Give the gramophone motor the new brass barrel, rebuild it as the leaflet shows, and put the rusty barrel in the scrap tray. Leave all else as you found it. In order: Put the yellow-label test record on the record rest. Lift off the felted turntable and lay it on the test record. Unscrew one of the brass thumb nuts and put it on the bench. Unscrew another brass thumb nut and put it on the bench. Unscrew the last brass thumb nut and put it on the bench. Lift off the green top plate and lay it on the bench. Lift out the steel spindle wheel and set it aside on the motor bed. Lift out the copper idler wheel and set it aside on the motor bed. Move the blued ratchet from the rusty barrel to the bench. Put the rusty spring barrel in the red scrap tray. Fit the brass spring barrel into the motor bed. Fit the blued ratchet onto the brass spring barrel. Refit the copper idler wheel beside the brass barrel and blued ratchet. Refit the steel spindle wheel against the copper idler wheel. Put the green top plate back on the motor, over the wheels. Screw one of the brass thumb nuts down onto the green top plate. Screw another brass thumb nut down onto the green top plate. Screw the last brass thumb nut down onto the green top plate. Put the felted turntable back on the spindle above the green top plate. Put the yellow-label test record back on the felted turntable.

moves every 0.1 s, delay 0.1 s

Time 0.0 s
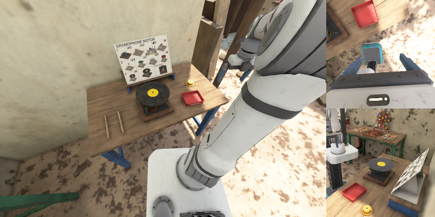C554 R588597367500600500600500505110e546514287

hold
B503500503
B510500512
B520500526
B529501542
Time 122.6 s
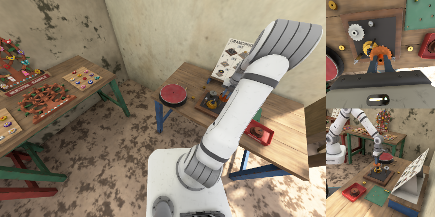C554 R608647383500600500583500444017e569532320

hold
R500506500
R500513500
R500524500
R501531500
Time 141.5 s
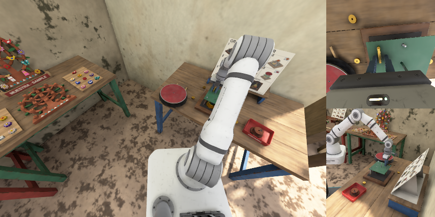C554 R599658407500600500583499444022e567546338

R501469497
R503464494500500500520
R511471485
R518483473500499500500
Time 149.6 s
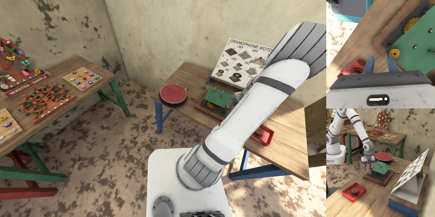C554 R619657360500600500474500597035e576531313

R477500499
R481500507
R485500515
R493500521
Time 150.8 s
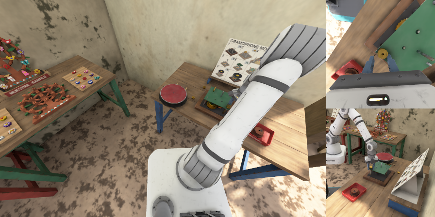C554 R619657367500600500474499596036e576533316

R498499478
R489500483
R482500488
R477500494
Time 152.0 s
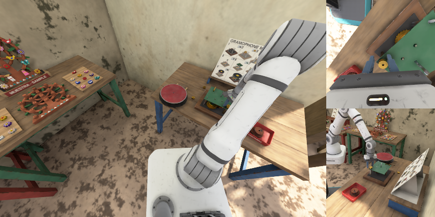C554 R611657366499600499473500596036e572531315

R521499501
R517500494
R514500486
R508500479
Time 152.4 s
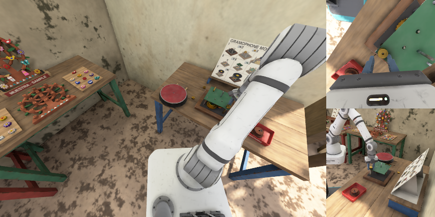C554 R619657367500600501473499596036e576533316

R500500477
R491499481
R483499485
R477499490
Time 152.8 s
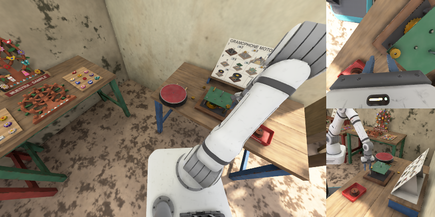C554 R619657359500600500474500596035e576531312

R475500497
R479500507
R484500516
R492500522
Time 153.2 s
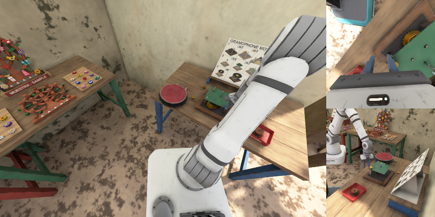C554 R610657359500600500473500596035e572528311

R500500523
R511500518
R517500512
R514500506
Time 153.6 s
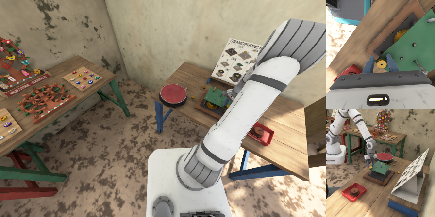C554 R610657367500600500473500596035e572531316

hold
hold
hold
R500500500500500500465
hold
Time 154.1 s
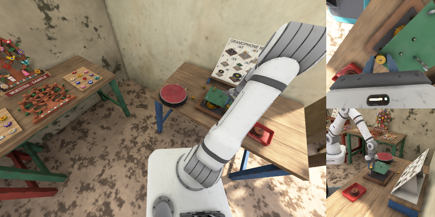C554 R614657369500600500473500596035e574532317

hold
hold
hold
hold
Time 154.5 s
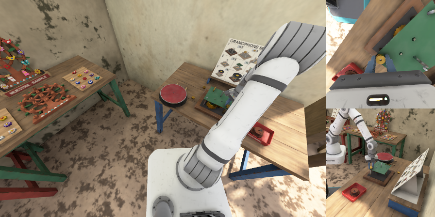C554 R614657369500600500473500596027e574532317

R500500500500504500500
R500500500500523500500
R500500500500544500500
R500500500500556499500
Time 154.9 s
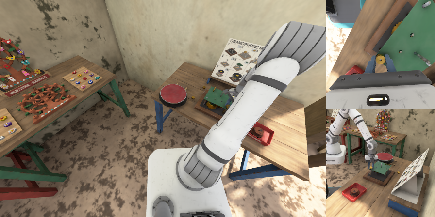C554 R614657369499600500486500599027e574532317

R500500500499558499500
R500500500499558500500
R500500500500558500500
R500500500500559500500
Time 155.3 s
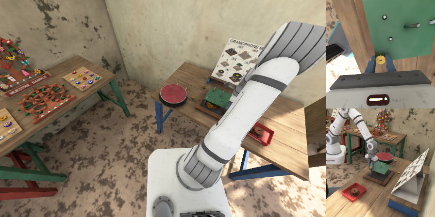C554 R614657369500600500570500572027e574532317

R500499500500559500500
R500499500500558500500
R500499500500558500500
R500499500500558500500
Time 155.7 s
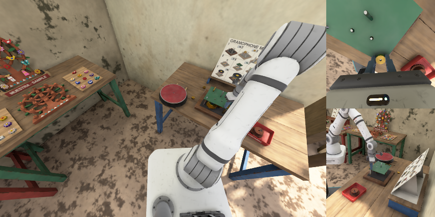C554 R614657368500600500600500507027e573532317

R500499500499558500500
R500499500499559500500
R500499500500559500500
R500499500500559500500
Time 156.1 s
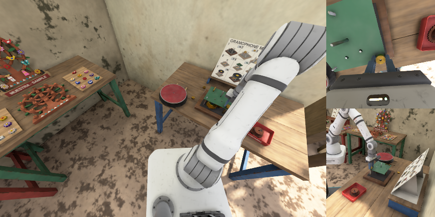C554 R614657368500600500565500424027e573532317

R500499500500560500500
R500500500500559500500
R500500500500560500500
R500500500500560500500
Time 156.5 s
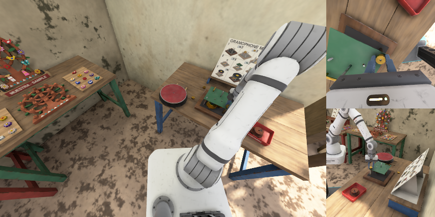C554 R614657369500600500489500401028e573532317

R500500500499560500500
R500500500499559500500
R500500501500559500500
R500500500500560499500
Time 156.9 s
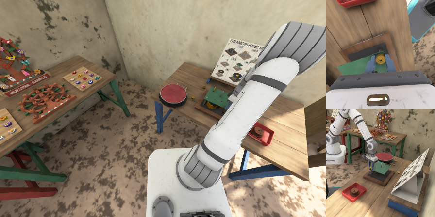C554 R614657368500600500419500442028e574532317

R500500500500560499500
R500500500500559500500
R500499500500556500500
R500498500500537500500
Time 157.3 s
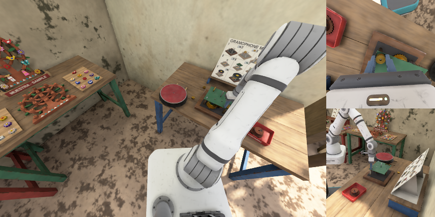C554 R614657369500600500402500521028e573532317

R500496500500515500500
hold
hold
R500496500500501500511
hold
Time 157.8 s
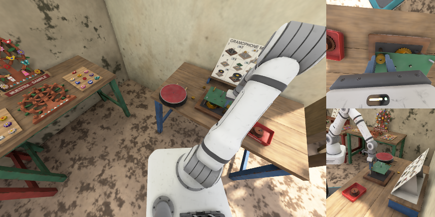C554 R614657368500600500409500542026e573532316

hold
hold
R500498500
R500490500500499500500
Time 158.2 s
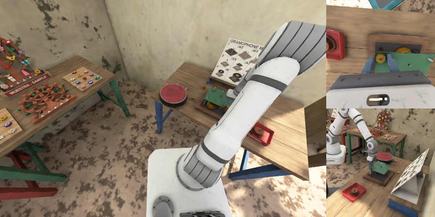C554 R614656369500600500409500542037e573532316

R499480502500496500505
R496479513500484500500
R494485527500470500500
R492494539500457500500
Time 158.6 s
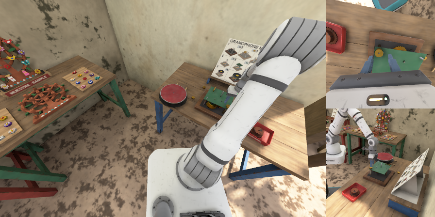C554 R613649372500600500404500528042e571530315

R490500544500450500500
R489503546500446501500
R489503547500446501500
R490503548500446500500
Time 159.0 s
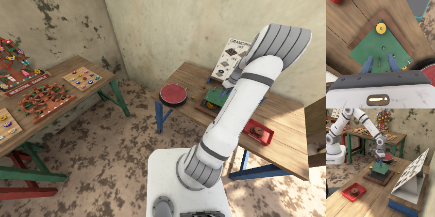C554 R609649390500600500409500458042e570535324

R490503547501446500500
R489503547501445501500
R489502547501445501500
R490502547501446500500
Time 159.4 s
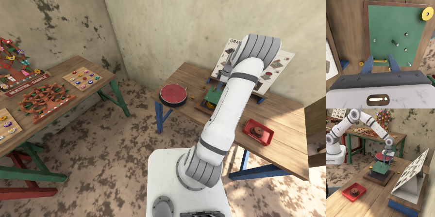C554 R605650408500600500456500410042e569545335

R490502547501446500500
R490503547500446500500
R490503547500446500500
R490506544501449500500
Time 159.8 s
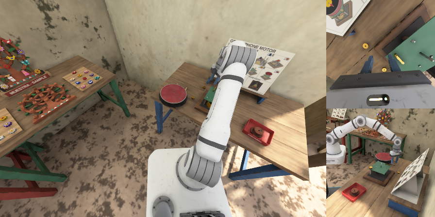C554 R600651430500600499541499409042e568558347

R491511539501454501500
R494523528501467500500
R496535518501480500500
R498545508500491500500
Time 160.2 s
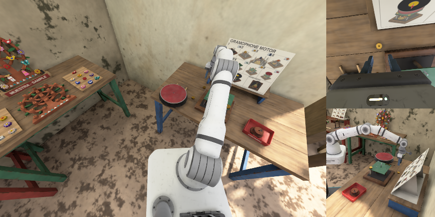C554 R597658444500600500584500445042e567576357

R500549503500497500500
R501542500
R500529500
R500514499
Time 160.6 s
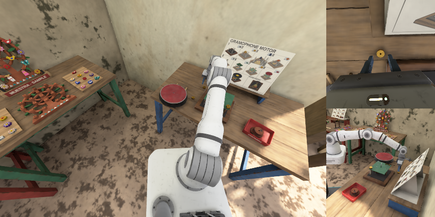C554 R596676445500600499586500450042e568588361

hold
hold
hold
R500500500
R500502500
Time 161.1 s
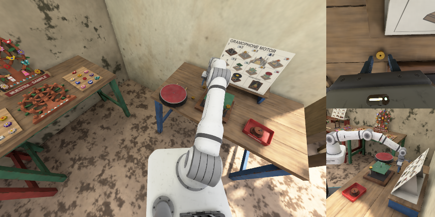C554 R596678445500600500586500450042e568589362

R500509500
R500517500
R500517500
R500511500501500500460
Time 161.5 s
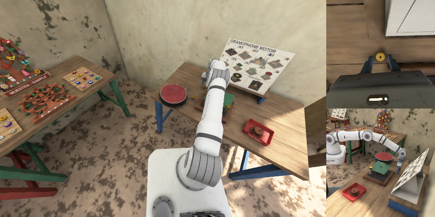C554 R596681445500600500586500450042e568592362

R500504500501500500460
R500501500500500500460
R500500500500500500466
hold
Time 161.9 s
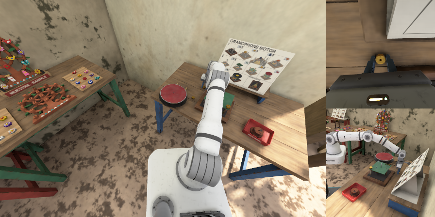C554 R596685445500600500586500450027e568593363

hold
R500499500
R500492500
R500482500
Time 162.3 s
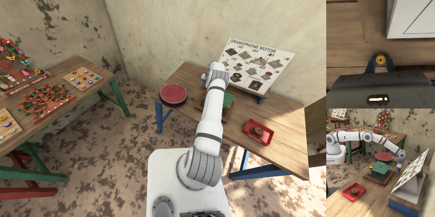C554 R596685445500600500586500450026e568593363

R500470499500498500500
R501463497500495500500
R504463492500485500500
R507468486500474500500
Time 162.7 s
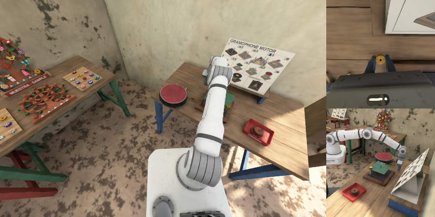C554 R597672445500600501589500454026e568586361

R510476480499461500500
R512480477499452500500
R513483475500448500500
R513483475500447501500
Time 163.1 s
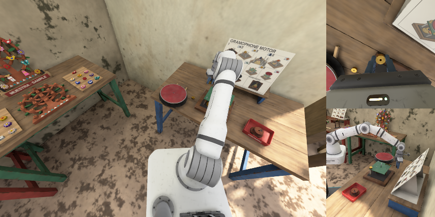C554 R600664438500600500600500502026e569573356

R512483474500446500500
R513483474500446500500
R513483474500446500500
R513483475500447500500
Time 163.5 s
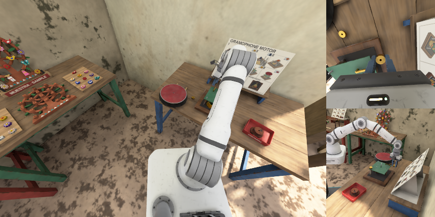C554 R606656426500600500564500577026e571561348

R513483475500446500500
R513483474500446500500
R513483474500446500500
R513484475500447500500
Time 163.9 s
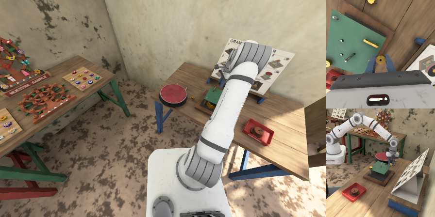C554 R612649416500600500492500600026e573552341

R512487477500450500500
R510494479500456500500
R507509486499471500500
R503520494499486500500
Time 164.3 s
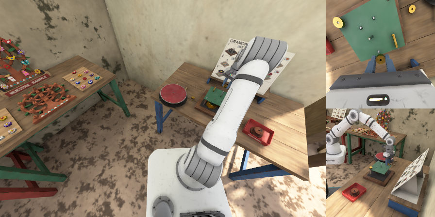C554 R616645406500600500432500573026e574546334

R501518499
hold
R500500499
hold
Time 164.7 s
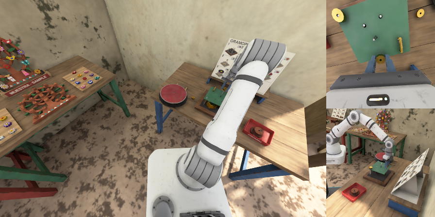C554 R617651406500600499427500569026e575548335

R500501500
R499504500
R499507499
R500511500
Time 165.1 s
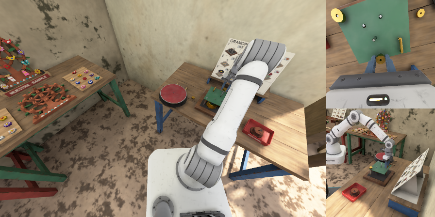C554 R617652406500600499428500569026e576548336

R500512500
R500510500
R500506500
R499503500
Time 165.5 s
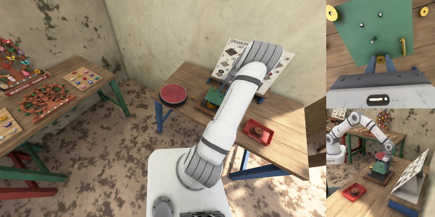C554 R617656405500600499428500569026e576550337

hold
hold
R499503500500523500500
R499503500500542500510
R499503500500534500509
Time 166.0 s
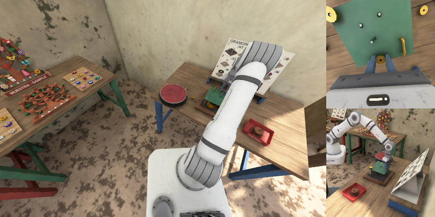C554 R617656406500600500435500576026e576550337

R499503499500514500500
hold
R502500500
R509499500
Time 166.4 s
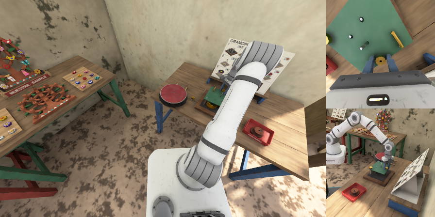C554 R617657405500600500461500592035e576550337

R517500499
R519500494
R516500487
R510499480
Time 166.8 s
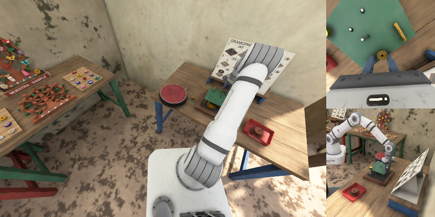C554 R622657405500600500461500592037e579552336

R501499477
R491499483
R483499487
R478499491
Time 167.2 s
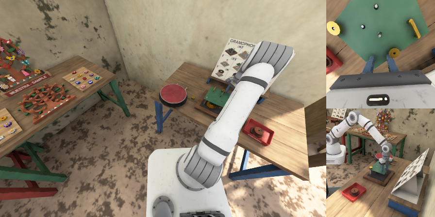C554 R624657398500600500462500592035e579548333

R478499496
R481499504
R484499513
R490499520
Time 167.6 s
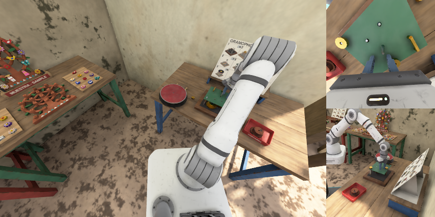C554 R616657396500600499461501592034e576545332

R498499522
R509499519
R518499515
R522499508
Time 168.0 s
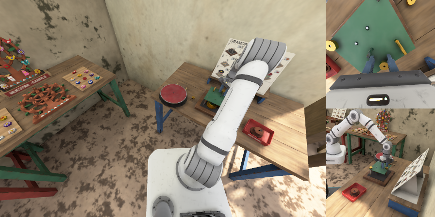C554 R614657402499600499460501592036e576548336

R521499503
R518499496
R516499487
R510499480
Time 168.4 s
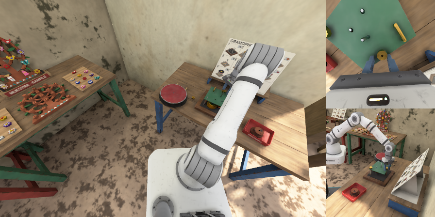C554 R622657405500600500461500592037e579552336

R502499477499500500500
R491499483
R483499486
R478499491
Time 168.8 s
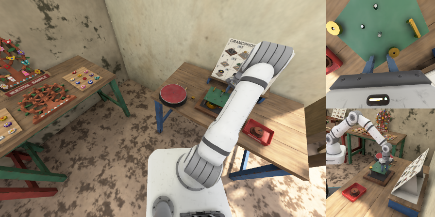C554 R624658398500600500462500592035e580548333

R478499496
R481499504
R483499512
R489499520
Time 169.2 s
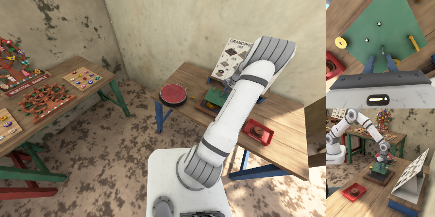C554 R616657396500600499462501592034e576545332

R498499522
R509499519
R518499515
R522498508
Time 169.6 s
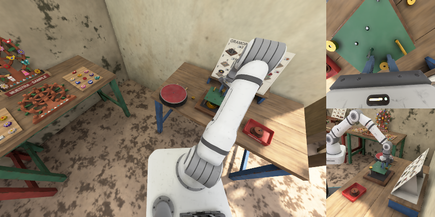C554 R614657402499600499461501592036e576548335

R521498504
R518499496
R517499487
R511499479
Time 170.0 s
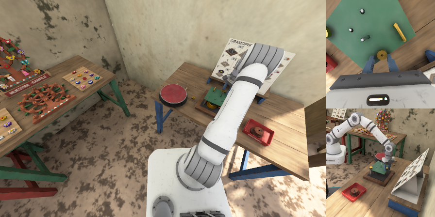C554 R621657405499600500461500592036e579552336

R503499476
R493499480
R485499483
R478499488
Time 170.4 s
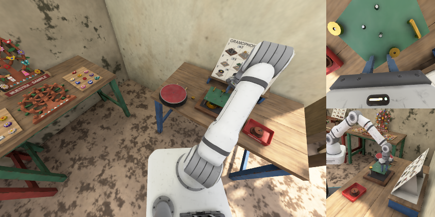C554 R624657397500600500462500592035e580548333

R477500494
R478500504
R482500514
R489500521
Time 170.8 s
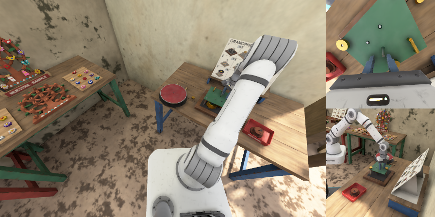C554 R615657395500600500461500592035e575544331

R497500523
R509500519
R516500514
R513500508
